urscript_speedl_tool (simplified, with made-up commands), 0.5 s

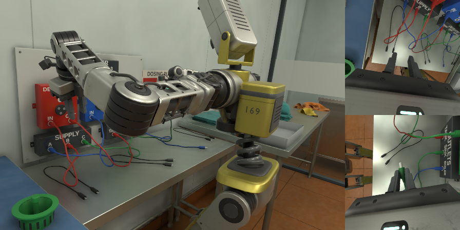R -25 255 1123, -23 87 -44, -89 0 45, 14. L -272 182 694, -4 92 39, 54 -31 78, 31. Base. Camera 460, 2 24 97, 100 -8 0

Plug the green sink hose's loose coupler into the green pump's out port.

right: speedl(in_tool([0.016, 0.099, 0.020, -0.84, 0.00, 1.47]), a=5)
right: rq_move(254)
left: speedl(in_tool([0.000, 0.000, 0.000, 0.00, 0.00, 0.00]), a=5)
left: rq_move(184)
set_base([0.000, 0.000, 0.000])
